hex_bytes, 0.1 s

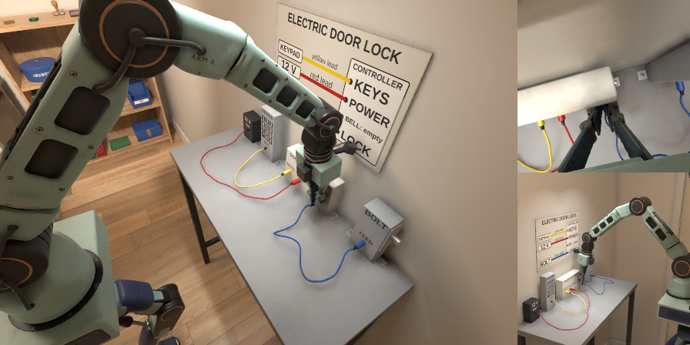R 162 553 473, 15 98 10, 53 1 -85, 11. Base. Camera 615, 0 69 72, 100 0 0

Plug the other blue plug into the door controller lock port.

800800806800800800CC1800800800
